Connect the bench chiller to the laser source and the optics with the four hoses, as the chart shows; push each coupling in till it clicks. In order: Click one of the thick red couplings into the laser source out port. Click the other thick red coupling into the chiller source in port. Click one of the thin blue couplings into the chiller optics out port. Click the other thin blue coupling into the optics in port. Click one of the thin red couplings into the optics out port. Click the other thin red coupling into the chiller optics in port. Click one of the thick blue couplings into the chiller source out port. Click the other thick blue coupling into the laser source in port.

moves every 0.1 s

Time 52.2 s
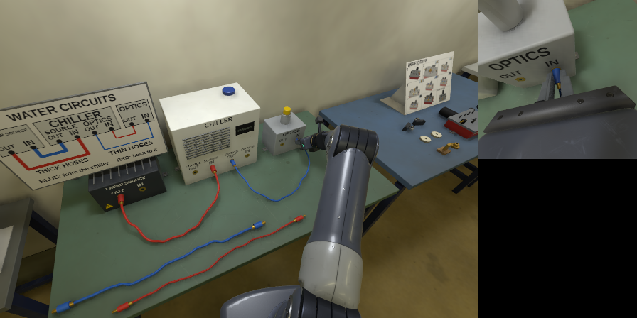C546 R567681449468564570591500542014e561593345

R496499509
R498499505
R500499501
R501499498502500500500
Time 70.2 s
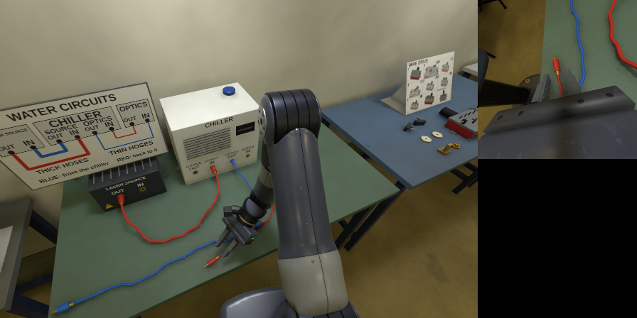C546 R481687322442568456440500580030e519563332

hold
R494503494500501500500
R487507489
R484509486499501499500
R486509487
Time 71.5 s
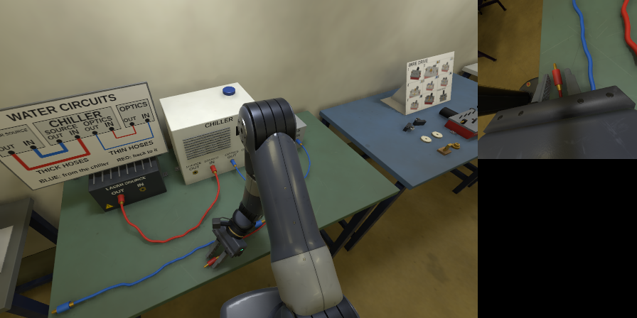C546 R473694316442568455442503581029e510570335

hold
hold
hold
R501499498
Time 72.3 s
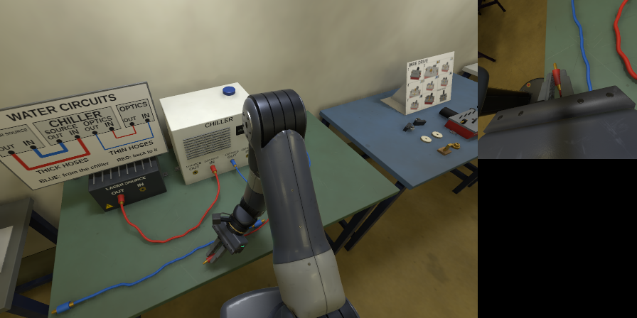C546 R473685316441568457442501581014e512562330

R501478499
R500492499
hold
hold
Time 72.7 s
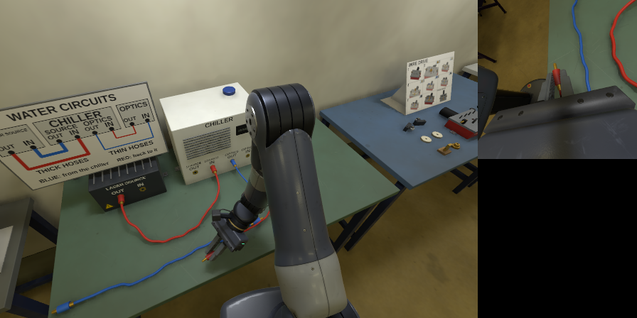C546 R473681316441568457442501581014e513558326

hold
R506497506501505500500
R511494514501510500500
R516491520500513500500
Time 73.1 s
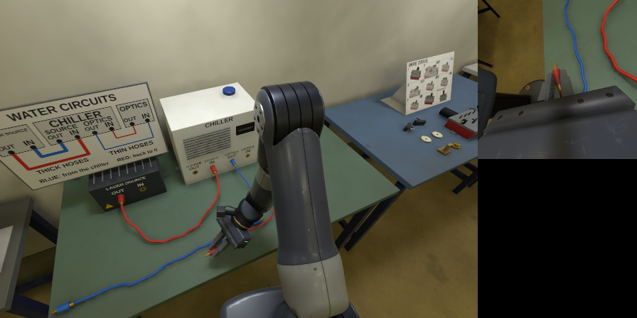C546 R476679320437568463450500587014e516556326

R518490524500516500500
R519490527501518501500
R518491528501518501500
R518492529501517500500
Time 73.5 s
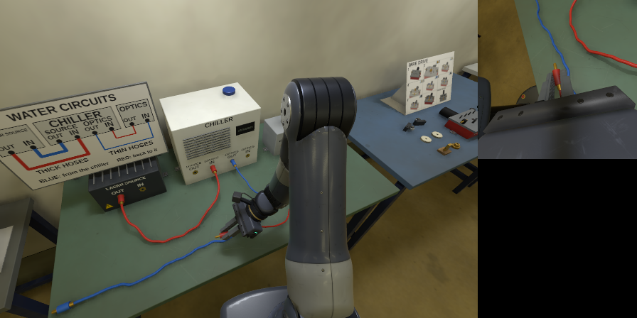C546 R484675333429568482475499597014e527553324

R518493531501517500500
R517495531501518500500
R517496533501518500500
R515497533501517501500
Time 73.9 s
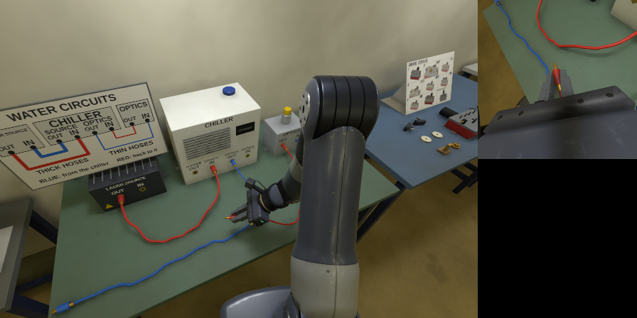C546 R492673347426568502501498600014e533552322

R515498535500518501500
R515499535500518500500
R515499536501518500500
R515499535501518500500
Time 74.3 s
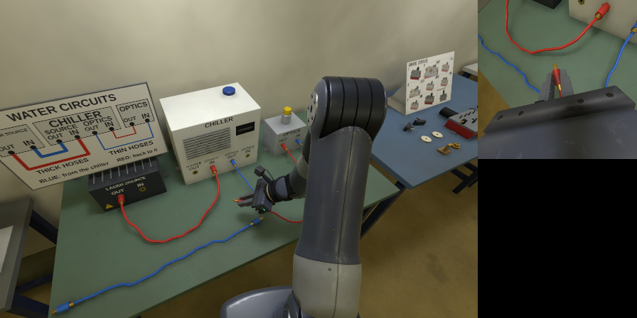C546 R498673363429567522528498596014e537553323

R515499536501518500500
R515500535500518500500
R515500535500518500500
R515500534501518500500
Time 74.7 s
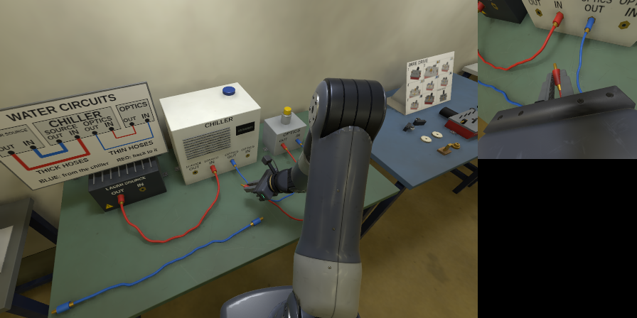C546 R505673379437567540553498585014e538554324

R515500534501518500500
R514500534500518500500
R513501535500518500500
R511503536500518500500
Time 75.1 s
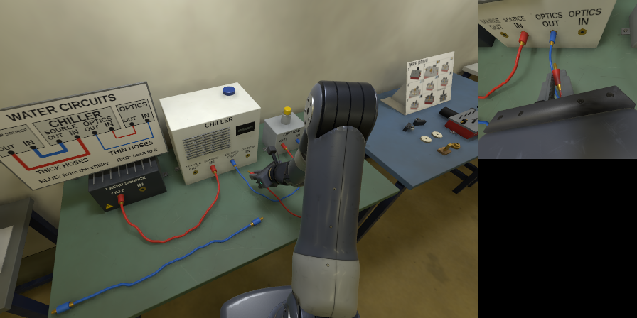C546 R511674394450567555574499568014e537556327

R509505537500518500500
R505507538499518499500
R501509536499517500500
R497510531499513500500
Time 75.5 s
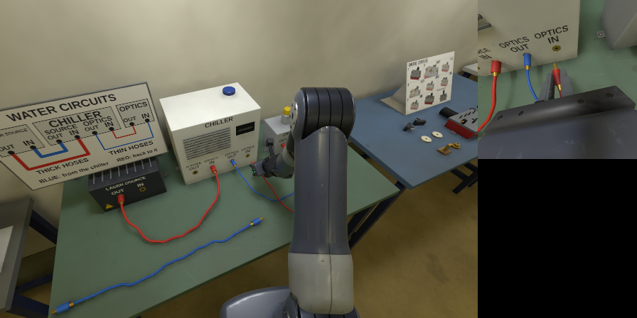C546 R513678410466568565588500547014e533562332

R495509523499509500500
R496505512499505500500
R498500502500502500500
hold
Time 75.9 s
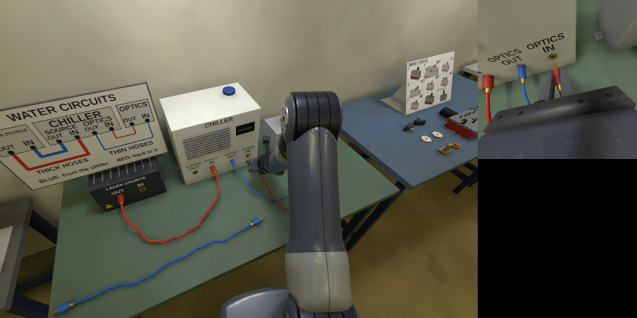C546 R511680415470569566591500541014e529565335

R501499499
hold
R498500503
R496501506
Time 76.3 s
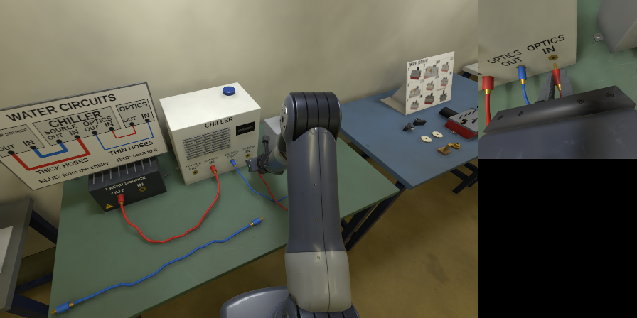C546 R510680416470569566591500541014e529566335

R497501506
R498499506
R497499506
R497499506
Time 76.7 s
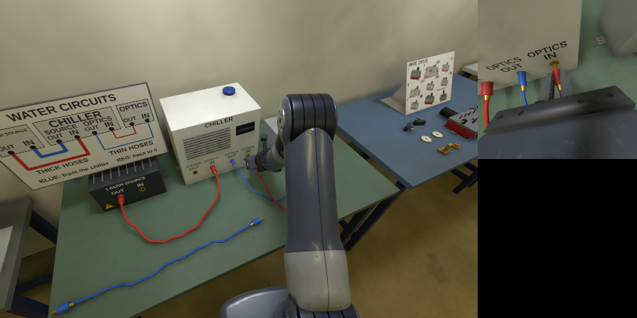C546 R509681419470569566591500541014e528567336

R497499507
R497499507
R496499509
R495499511
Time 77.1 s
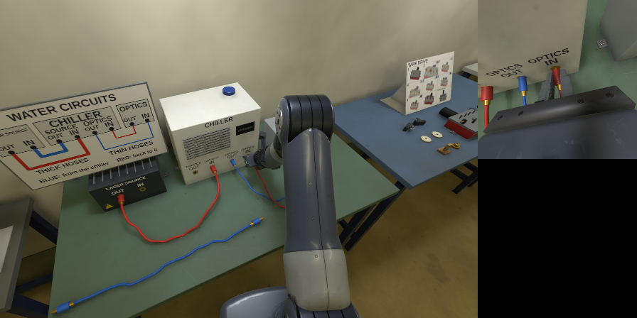C546 R508681422470569566591500541014e527568338

R495499512
R494499514
R495499511
R496499510
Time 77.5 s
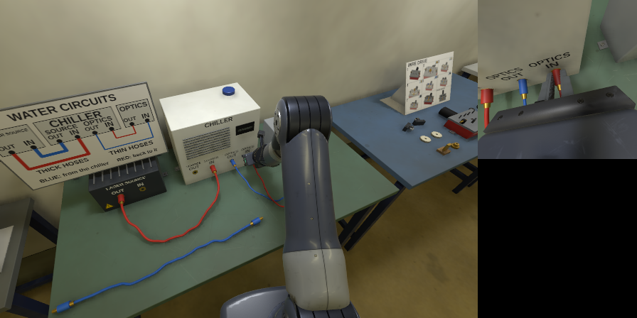C546 R507681424471570565591500541014e527569339

R498499506503500501500
R500499502
R501499498
R502499496
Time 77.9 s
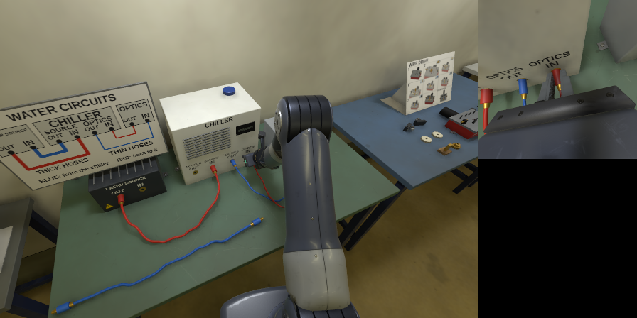C546 R508681423471568567591500540014e527569337

R502499495
hold
hold
R501499499500500500500
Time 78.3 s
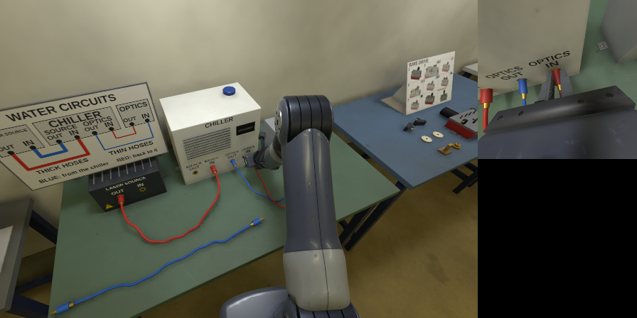C546 R508681422470568567591500540014e527569337

hold
hold
R501499498
R501499499
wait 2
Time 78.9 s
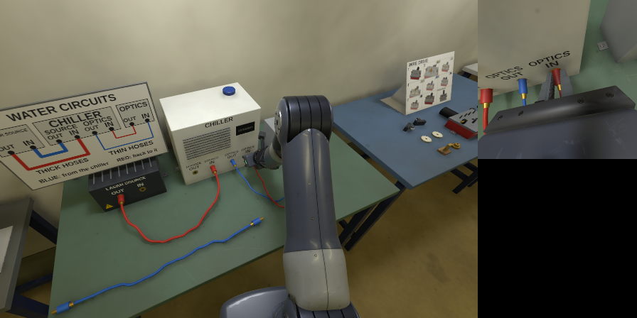C546 R507681423470568567591500541014e527569337

hold
R501499499500500500521
hold
hold
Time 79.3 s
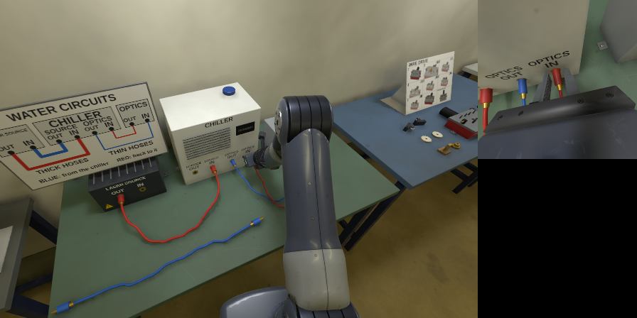C546 R508681423470568567591500541032e527569338

R500499499
hold
R501495497
R503490494500501500500
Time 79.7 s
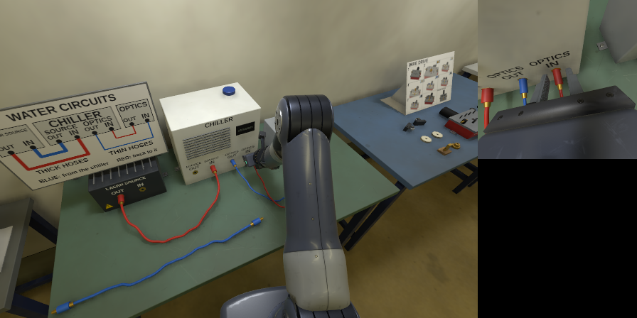C546 R508680422470568567592500540035e527568337

R504484486497505500500
R504481475493510500500
R502483469491514500500
R501490469491516499500
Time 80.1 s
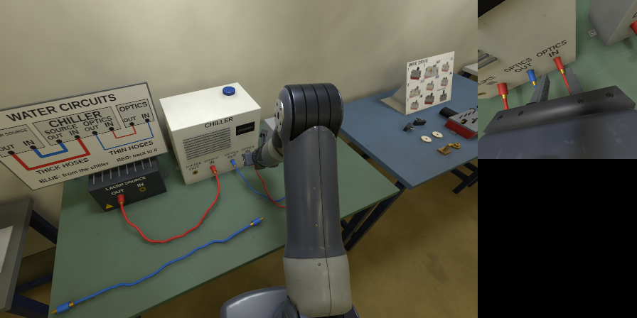C546 R509673412481575564597503524035e525558329

R499497471492516498500
R498501472493516497500
R498503472494517497500
R498504472496518496500
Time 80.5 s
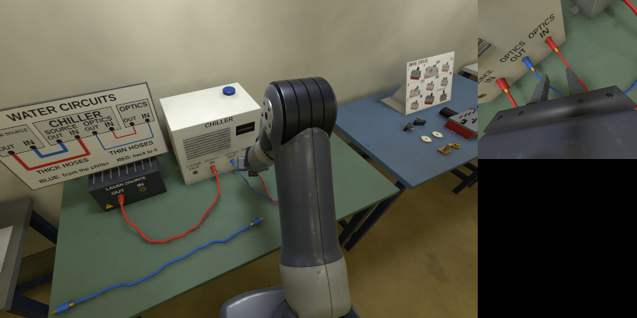C546 R508673400500582558600500499035e519553322

R498503471498518495500
R498503472499518496500
R498503473500518496500
R498503473501518496500
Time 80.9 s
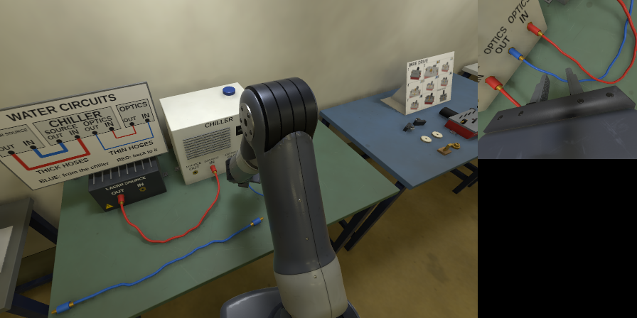C546 R507675388521581554596494472035e510552319

R498503472503518496500
R498504471504518496500
R497503471505517497500
R497503469505517497500
